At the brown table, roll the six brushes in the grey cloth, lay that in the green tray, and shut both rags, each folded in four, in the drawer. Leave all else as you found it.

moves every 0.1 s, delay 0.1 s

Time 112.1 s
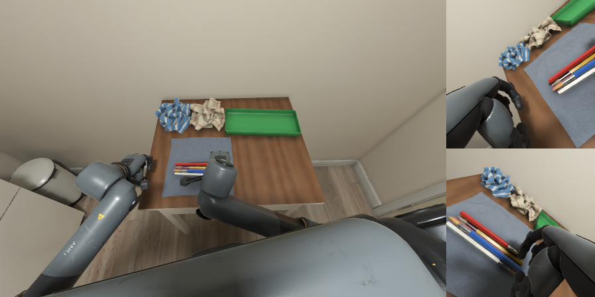C556 R495643321500600500500500600009t517528608i526564609m506544575r487541567e574619259 L435643319500600500502500400011t518473607i526434609m506456575r487460566e403607211 E487556

R516500489500496499500 L521500493
R510500492499497500500 L521501493500501500500
R506500496499498500500 L520501493500501500500
R503500498500499500500e506497501 L518500494500502500500
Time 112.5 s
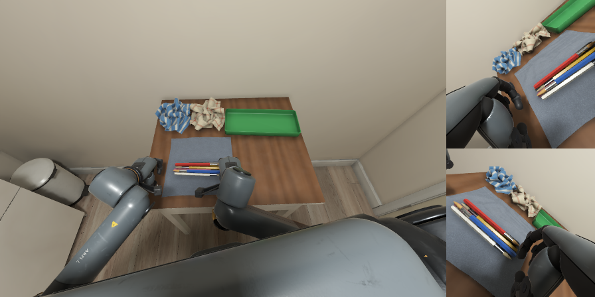C556 R501643316500600500493500600009t517528608i526564609m506544575r487541567e584615254 L443643317500600500500500400011t518473607i526434609m506456575r487460566e406609211 E487556

R501500499 L514500495
L509500496
L506501498
L503501499
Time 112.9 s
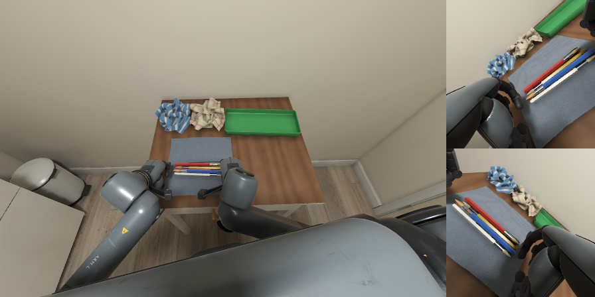C556 R502643315500600500492500600009t517528608i526564609m506544575r487541567e586614254 L450643314500600501498500400011t518473607i526434609m506456575r487460566e408610210 E487556

hold
hold
Rt500499501i500502502m500500501
Rt500493508i501510510m500501511r500499505
Rt500479515i502525516m500512532r500501524
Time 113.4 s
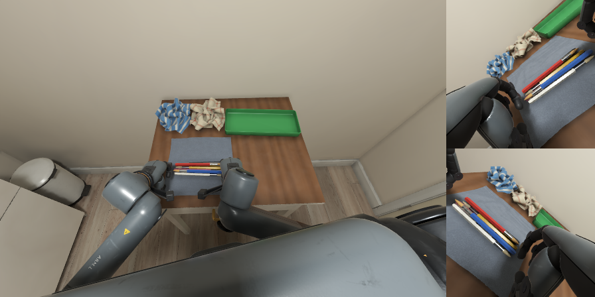C556 R503644315500600500492500600011t517527609i526566611m506544576r487540567e586614255 L451644314500600500498500400011t518473607i526434609m506456575r487460566e409611210 E487556

Rt500467513i503533512m500542545r499527549
Rt501469505i503527502m500554535r496554547
Rt501480498i501512498m500543514r495562525
Ri501505498m500523501r497534506
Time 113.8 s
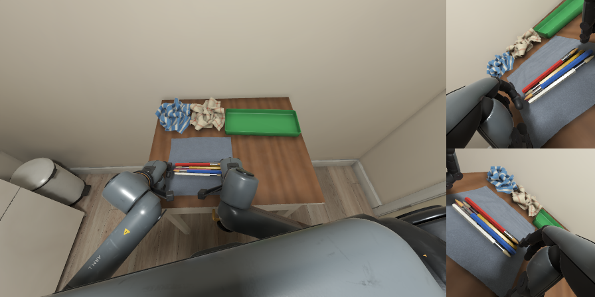C556 R503644315500600500492500600079t517496624i529601625m506581623r486565617e586615255 L451644314500600500498500400011t518473607i526434609m506456575r487460566e409611210 E487556

Rt500497499m500512499r499516498
Rm500507500r499507498
Lt500501501i500499501
Lt499505507i500493509m500499508r500500503
